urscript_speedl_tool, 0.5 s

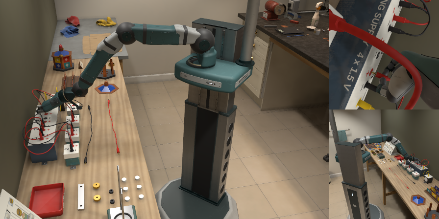R -601 818 1397, -71 48 52, -58 2 -81, 0, tips 17 35 106, 19 56 107, 7 45 62. Base. Camera 947, 1 50 86, 100 -1 0

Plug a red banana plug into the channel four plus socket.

speedl(in_tool([0.007, -0.009, -0.010, 0.07, 0.21, 0.07]), a=5)
rq_move(254)
set_thumb([0.002, 0.016, -0.013])
set_index([0.004, -0.015, -0.013])
set_middle([0.000, 0.000, 0.000])
set_base([0.000, 0.000, 0.000])
